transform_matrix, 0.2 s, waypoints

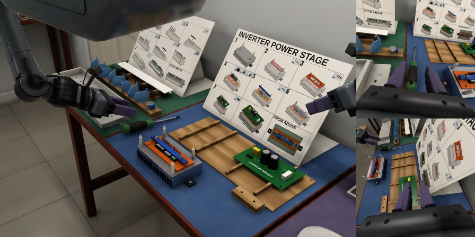R 462 -166 207, 12 76 -64, 99 -16 0, 22. L 276 330 87, 84 -28 -46, -31 -95 1, 48. Base. Camera -281 -431 601, 62 60 -51, 70 -72 -1
right matrix: 0.103 0.988 0.117 0.462 0.633 -0.156 0.759 -0.166 0.768 -0.004 -0.641 0.207; gripper: 0.022
left matrix: 0.445 -0.314 0.839 0.276 -0.136 -0.949 -0.284 0.330 0.885 0.012 -0.465 0.087; gripper: 0.048
base: 0.000 0.000 0.000

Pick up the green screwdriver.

right matrix: 0.103 0.988 0.117 0.462 0.634 -0.156 0.757 -0.166 0.766 -0.004 -0.643 0.207
left matrix: 0.442 -0.310 0.842 0.276 -0.140 -0.951 -0.276 0.330 0.886 0.004 -0.464 0.064
